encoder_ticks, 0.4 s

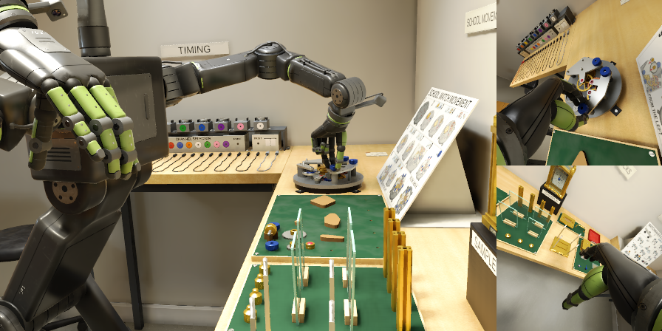R joints -17 79 59 116 86 -97 16, 349 -458 254, 0 0 -100, 100 0 0, 96, tips 15 -12 123, 21 106 124, 4 106 125, -13 107 122, -28 104 102. L joints 106 47 -120 87 92 -108 165, 453 381 69, 1 0 -100, 63 -78 0, 24, tips 15 -27 124, 24 -66 126, 7 -66 126, -10 -40 66, -21 -39 59. Torso joints 430. Base. Camera 683 -835 344, -36 91 -21, 93 35 -5
1856,2946,2721,3363,3029,943,2232,96,15,-12,123,21,106,124,4,106,125,-13,107,122,-28,104,102,3251,2579,683,3036,3100,819,3921,24,15,-27,124,24,-66,126,7,-66,126,-10,-40,66,-21,-39,59,430,0,0,2048

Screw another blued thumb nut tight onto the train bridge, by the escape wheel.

1856,2947,2720,3363,3029,944,2232,96,15,-12,123,21,106,124,4,106,125,-13,107,122,-28,104,102,3253,2582,684,3043,3091,822,3899,3,14,-28,124,24,-58,126,7,-58,126,-10,-40,66,-21,-39,60,430,0,0,2048
